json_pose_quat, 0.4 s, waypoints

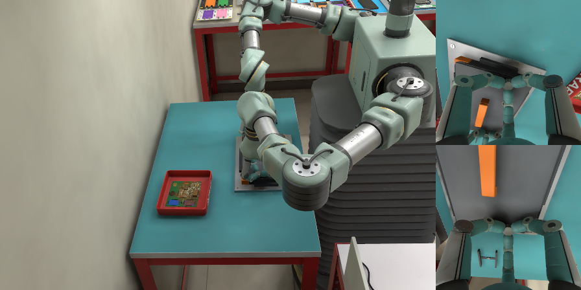R 412 14 35, -1 0 -100, 92 -40 -1, 13, tips 0 -15 132, 13 7 131, -12 7 131. L 410 206 35, 0 0 -100, 65 76 0, 13, tips 0 14 132, 13 -8 131, -12 -7 131. Base. Camera 403 1055 825, 10 -78 -62, -99 -6 -9
{"right": {"position": [0.412, 0.014, 0.035], "rotation": [0.001, -0.836, -0.549, 0.003], "gripper": 0.013, "thumb": [0.000, -0.015, 0.132], "index": [0.013, 0.007, 0.131], "middle": [-0.012, 0.007, 0.131]}, "left": {"position": [0.410, 0.206, 0.035], "rotation": [0.000, 0.346, 0.938, -0.001], "gripper": 0.013, "thumb": [0.000, 0.014, 0.132], "index": [0.013, -0.008, 0.131], "middle": [-0.012, -0.007, 0.131]}, "base": [0.000, 0.000, 0.000]}

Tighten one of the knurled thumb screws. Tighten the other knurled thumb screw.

{"right": {"position": [0.411, 0.013, 0.035], "rotation": [0.002, -0.997, -0.072, 0.002], "gripper": 0.000, "thumb": [0.000, -0.009, 0.128], "index": [0.004, 0.002, 0.126], "middle": [-0.004, 0.001, 0.125]}, "left": {"position": [0.410, 0.205, 0.036], "rotation": [0.000, 0.756, 0.654, -0.002], "gripper": 0.000, "thumb": [0.000, 0.009, 0.128], "index": [0.005, -0.002, 0.125], "middle": [-0.004, -0.003, 0.126]}}
